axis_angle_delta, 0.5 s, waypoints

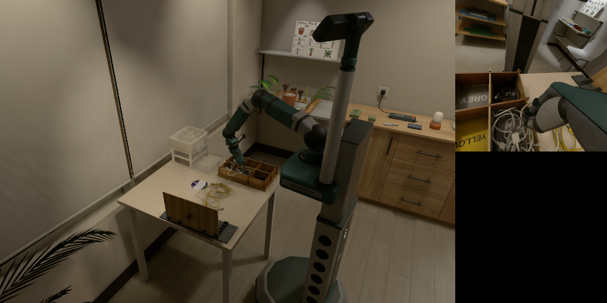R 518 -111 106, 1 -36 -93, -76 60 -24, 0, tips 15 39 125, 24 46 124, 8 47 125. Base. Camera -329 1239 1151, 50 -70 -51, -82 -58 0

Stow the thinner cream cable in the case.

position: 1.8 -0.6 6.9; rotation: -0.29 -0.87 -0.40 18.2; gripper: 0.0; thumb: 0.2 2.2 -0.9; index: -0.3 -0.7 -0.3; middle: -0.3 -0.9 -0.5
base: 0.0 0.0 0.0
